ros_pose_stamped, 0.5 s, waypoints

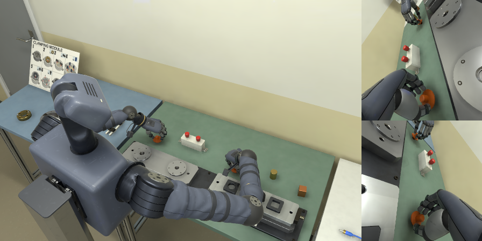R 612 -204 886, 23 -7 -97, 40 92 3, 27, tips 14 26 124, 21 68 125, 3 68 126, -12 69 122, -28 69 109. L 569 230 887, 25 12 -96, -45 89 -1, 30, tips 15 -24 125, 21 -69 126, 4 -69 126, -12 -66 122, -28 -70 109. Camera -287 -642 2078, 58 47 -67, 59 -80 -6
right_pose: {position: {x: 0.6124, y: -0.2037, z: 0.8860}, orientation: {x: 0.202, y: 0.972, z: -0.009, w: 0.121}}
right_gripper: {position: 0.0274}
right_thumb: {thumb_x: 0.0144, thumb_y: 0.0258, thumb_z: 0.1243}
right_index: {index_x: 0.0213, index_y: 0.0680, index_z: 0.1252}
right_middle: {middle_x: 0.0035, middle_y: 0.0685, middle_z: 0.1258}
right_ring: {ring_x: -0.0124, ring_y: 0.0691, ring_z: 0.1218}
right_little: {little_x: -0.0280, little_y: 0.0692, little_z: 0.1091}
left_pose: {position: {x: 0.5692, y: 0.2300, z: 0.8870}, orientation: {x: -0.230, y: 0.963, z: 0.029, w: 0.136}}
left_gripper: {position: 0.0298}
left_thumb: {thumb_x: 0.0146, thumb_y: -0.0239, thumb_z: 0.1246}
left_index: {index_x: 0.0212, index_y: -0.0689, index_z: 0.1258}
left_middle: {middle_x: 0.0036, middle_y: -0.0686, middle_z: 0.1256}
left_ring: {ring_x: -0.0124, ring_y: -0.0659, ring_z: 0.1217}
left_little: {little_x: -0.0275, little_y: -0.0697, little_z: 0.1091}

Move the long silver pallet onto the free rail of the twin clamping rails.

right_pose: {position: {x: 0.6125, y: -0.2039, z: 0.8993}, orientation: {x: 0.202, y: 0.972, z: -0.008, w: 0.121}}
right_gripper: {position: 0.0289}
right_thumb: {thumb_x: 0.0153, thumb_y: 0.0246, thumb_z: 0.1244}
right_index: {index_x: 0.0213, index_y: 0.0690, index_z: 0.1251}
right_middle: {middle_x: 0.0035, middle_y: 0.0687, middle_z: 0.1258}
right_ring: {ring_x: -0.0124, ring_y: 0.0695, ring_z: 0.1218}
right_little: {little_x: -0.0280, little_y: 0.0711, little_z: 0.1091}
left_pose: {position: {x: 0.5696, y: 0.2300, z: 0.8943}, orientation: {x: -0.230, y: 0.963, z: 0.029, w: 0.136}}
left_gripper: {position: 0.0291}
left_thumb: {thumb_x: 0.0151, thumb_y: -0.0245, thumb_z: 0.1246}
left_index: {index_x: 0.0212, index_y: -0.0692, index_z: 0.1258}
left_middle: {middle_x: 0.0036, middle_y: -0.0689, middle_z: 0.1256}
left_ring: {ring_x: -0.0124, ring_y: -0.0695, ring_z: 0.1217}
left_little: {little_x: -0.0274, little_y: -0.0715, little_z: 0.1091}
